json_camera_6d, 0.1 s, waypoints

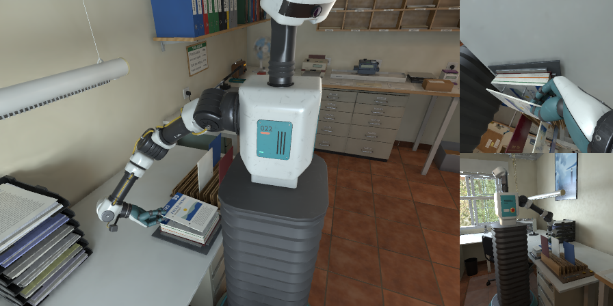R -279 258 1070, 96 -23 17, 9 81 59, 0, tips 13 39 125, 21 52 124, 5 52 125, -12 52 122, -27 54 108. Base. Camera 864, -4 -86 -51
{"arm": {"position": [-0.279, 0.258, 1.070], "rotation": [0.269, 0.547, -0.793, 0.090, 0.805, 0.586], "gripper": 0.000, "thumb": [0.013, 0.039, 0.125], "index": [0.021, 0.052, 0.124], "middle": [0.005, 0.052, 0.125], "ring": [-0.012, 0.052, 0.122], "little": [-0.027, 0.054, 0.108]}, "base": [0.000, 0.000, 0.000]}

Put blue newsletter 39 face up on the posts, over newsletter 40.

{"arm": {"position": [-0.279, 0.270, 1.079], "rotation": [0.270, 0.562, -0.782, 0.004, 0.811, 0.585], "gripper": 0.000, "thumb": [0.013, 0.073, 0.107], "index": [0.019, 0.034, 0.115], "middle": [0.005, 0.045, 0.120], "ring": [-0.011, 0.047, 0.120], "little": [-0.027, 0.054, 0.108]}, "base": [0.001, 0.000, 0.000]}
